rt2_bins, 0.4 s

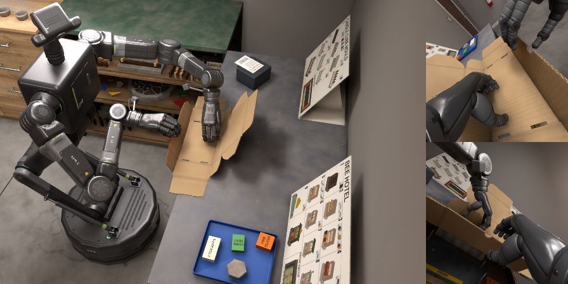R 449 -32 65, 66 3 -75, 75 4 66, 41, tips 15 18 125, 21 74 126, 3 75 126, -12 75 122, -27 77 109. L 570 37 17, 1 -1 -100, -15 99 -1, 64, tips 15 -6 123, 21 -85 125, 4 -86 125, -12 -87 122, -27 -89 109. Base. Camera 872 -1065 1250, -16 64 -75, 97 23 -2

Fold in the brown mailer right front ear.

0 137 66 120 127 164 127 145 128 128 128 128 128 128 128 128 128 128 128 128 128 128 128 128 128 128 128 128 128 91 128 128 128 128 128 128 128 128 128 128 128 128 128 128 128 128 128 128
